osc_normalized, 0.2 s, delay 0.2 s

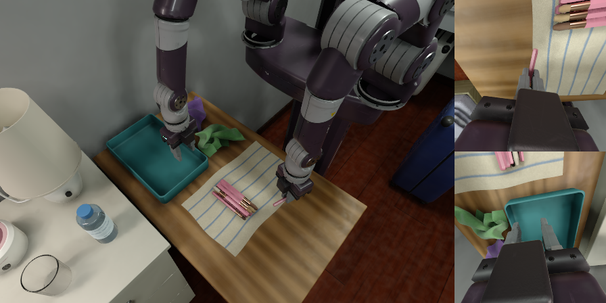R 435 -174 122, 0 0 -100, 100 1 0, 43. L 314 140 60, 0 0 -100, -30 -96 0, 9. Base. Camera 706 275 790, -43 -42 -80, -68 73 -2

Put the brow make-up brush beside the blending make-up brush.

[0.000, 0.000, 0.000, 0.000, 0.000, 0.000, 0.08, 0.060, -0.078, 0.014, 0.004, 0.006, -0.215, 0.86, 0.000, 0.000, 0.000]
